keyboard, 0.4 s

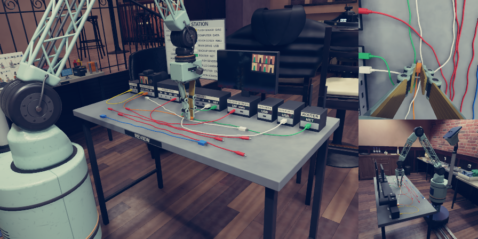R 13 436 1210, 0 100 0, -74 0 -67, 13. Base. Camera 466, -3 36 93, 100 8 0

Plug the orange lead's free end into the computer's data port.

> a33 r4 s7 x13
